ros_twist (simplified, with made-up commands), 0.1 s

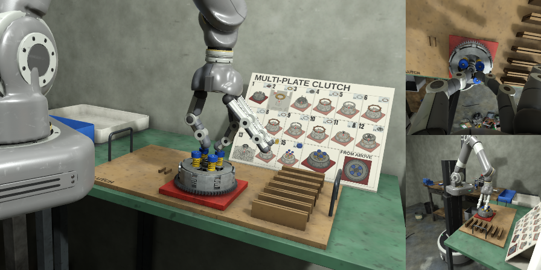R 499 33 136, 0 0 -100, 48 -88 1, 7, tips 0 -16 176, 30 123 158, 0 14 178, -30 125 157. Camera -69 -545 360, 66 71 -25, 74 -66 7

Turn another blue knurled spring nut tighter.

twist: {linear: {x: -0.023, y: 0.009, z: 0.000}, angular: {x: -0.02, y: -0.02, z: 2.10}}
gripper: {position: 0.007}
thumb: {thumb_x: 0.000, thumb_y: 0.000, thumb_z: 0.000}
index: {index_x: 0.000, index_y: 0.000, index_z: 0.000}
middle: {middle_x: 0.000, middle_y: 0.000, middle_z: 0.000}
ring: {ring_x: 0.000, ring_y: 0.000, ring_z: 0.000}
